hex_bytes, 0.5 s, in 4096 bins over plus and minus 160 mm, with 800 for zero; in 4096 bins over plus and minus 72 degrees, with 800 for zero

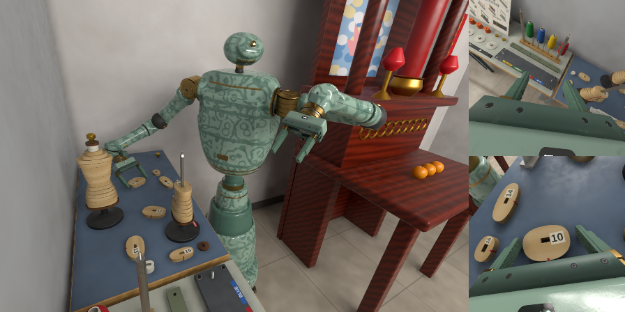R -450 666 1056, 65 69 -32, -44 0 -90, 108. L 163 247 585, -51 65 -57, -75 -1 67, 67. Base. Camera 1485, 3 42 91, 100 -8 0

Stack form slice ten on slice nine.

8047F88037F780180B39A8008008008008008006437FC802800
